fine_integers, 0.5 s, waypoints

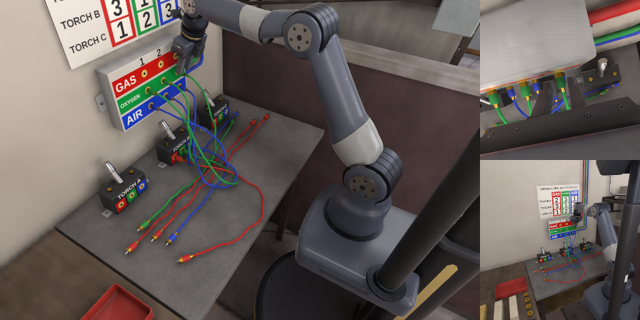R 704 -89 277, 36 0 -93, 1 -100 0, 28. Base. Camera 88 620 748, 35 -63 -69, -86 -51 3
70386,-8911,27689,-30852,-144,-5826,2785,0,0,0

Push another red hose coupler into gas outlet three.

61349,2255,29961,-30184,-3865,-5553,2786,8,3,0
